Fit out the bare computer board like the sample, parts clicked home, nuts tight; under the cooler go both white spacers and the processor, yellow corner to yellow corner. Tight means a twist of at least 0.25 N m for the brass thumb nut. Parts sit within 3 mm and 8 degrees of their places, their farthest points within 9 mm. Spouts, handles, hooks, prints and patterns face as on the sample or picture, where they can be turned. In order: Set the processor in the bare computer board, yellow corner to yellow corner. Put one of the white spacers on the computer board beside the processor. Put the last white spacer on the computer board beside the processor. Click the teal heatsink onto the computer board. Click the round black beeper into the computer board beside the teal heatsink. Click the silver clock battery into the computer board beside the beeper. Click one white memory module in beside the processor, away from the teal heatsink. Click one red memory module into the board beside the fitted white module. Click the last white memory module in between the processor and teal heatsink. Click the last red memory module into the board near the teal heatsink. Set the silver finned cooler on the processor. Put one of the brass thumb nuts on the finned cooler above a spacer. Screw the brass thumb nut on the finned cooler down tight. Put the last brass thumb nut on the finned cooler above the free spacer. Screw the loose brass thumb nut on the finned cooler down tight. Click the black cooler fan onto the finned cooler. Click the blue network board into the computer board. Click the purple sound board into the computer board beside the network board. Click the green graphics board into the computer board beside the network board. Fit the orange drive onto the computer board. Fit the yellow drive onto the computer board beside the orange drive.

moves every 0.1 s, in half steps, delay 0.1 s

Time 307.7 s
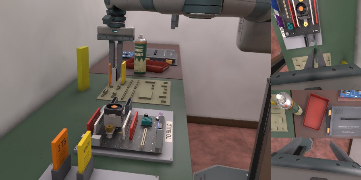C519 R563536660500600500527500596128e622483719 L487564484500600501401500514013e552495424

L554500368
L553504367
L553506367
L553510367
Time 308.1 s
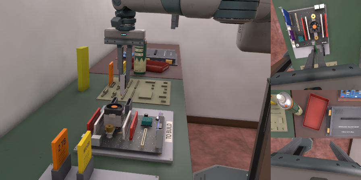C519 R563536660500600500527500596128e622483719 L496565461500600501401500514013e569497411

L553512367
L552514369
L553514372
L548518385
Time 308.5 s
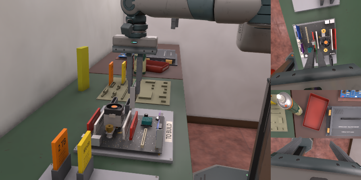C519 R563536660500600500527500596128e622483719 L505568438500600501401500514013e585498403

L542522400
L529540430
L518554460
L509558482
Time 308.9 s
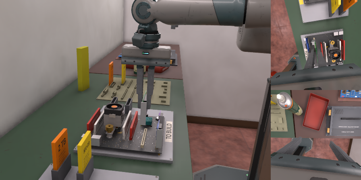C519 R563536660500600500527500596128e622483719 L511573422501600501401500514013e593498400

L505548496
L503528499
hold
hold
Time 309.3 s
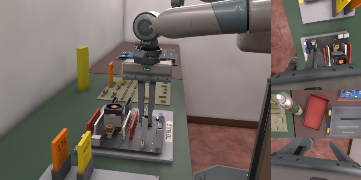C519 R563536660500600500527500596128e622483719 L512581420501600500401501514013e593499400

hold
hold
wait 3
L503496504
hold
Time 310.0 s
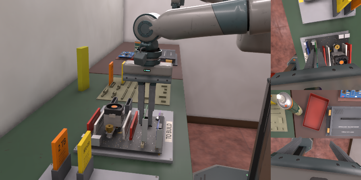C519 R563536660500600500527500596128e622483719 L512581420501600500401501514013e593499400

L503496504
L503496504
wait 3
L502500501
L502502501499500502500
